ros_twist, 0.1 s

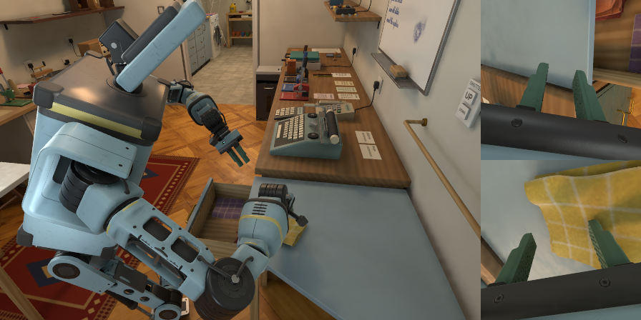R 535 -81 774, 33 38 -86, -55 -66 -51, 64. L 429 171 858, 52 -43 -74, -57 47 -67, 30. Base. Camera 312 -733 1459, 10 83 -55, 99 -14 -4

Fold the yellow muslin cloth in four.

right_twist: {linear: {x: -0.009, y: -0.020, z: 0.000}, angular: {x: 0.00, y: 0.00, z: 0.00}}
right_gripper: {position: 0.064}
left_twist: {linear: {x: 0.000, y: 0.000, z: 0.000}, angular: {x: 0.00, y: 0.00, z: 0.00}}
left_gripper: {position: 0.030}
cmd_vel: {linear: {x: 0.000, y: 0.000}, angular: {z: 0.00}}
